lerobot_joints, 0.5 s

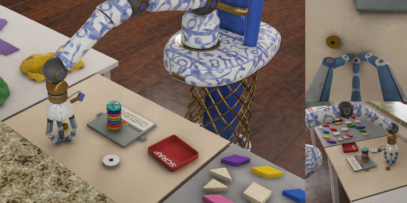R joints 5 69 -5 54 6 56 -70, 676 -80 15, 1 0 -100, 50 87 1, 20, tips 0 -18 146, 15 9 147, -15 9 146. Torso joints 489. Base. Camera 1387 925 980, -62 -54 -56, -66 75 2
{"j1.pos": 5.1, "j2.pos": 69.4, "j3.pos": -5.2, "j4.pos": 54.0, "j5.pos": 5.9, "j6.pos": 56.1, "j7.pos": -70.5, "grip.pos": 14, "thumb_x.pos": 0.0, "thumb_y.pos": -18.0, "thumb_z.pos": 146.4, "index_x.pos": 15.3, "index_y.pos": 9.2, "index_z.pos": 146.5, "middle_x.pos": -15.3, "middle_y.pos": 8.6, "middle_z.pos": 146.0, "t1.pos": 489.1, "forward.pos": 0.0, "left.pos": 0.0, "turn_left.pos": 0.0}

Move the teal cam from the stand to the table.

{"j1.pos": 5.1, "j2.pos": 69.3, "j3.pos": -5.2, "j4.pos": 54.2, "j5.pos": 5.9, "j6.pos": 55.9, "j7.pos": -70.5, "grip.pos": 23, "thumb_x.pos": 0.0, "thumb_y.pos": -24.3, "thumb_z.pos": 146.4, "index_x.pos": 20.8, "index_y.pos": 12.5, "index_z.pos": 146.5, "middle_x.pos": -20.5, "middle_y.pos": 11.7, "middle_z.pos": 146.0, "t1.pos": 489.1, "forward.pos": -0.1, "left.pos": 0.0, "turn_left.pos": 0.0}
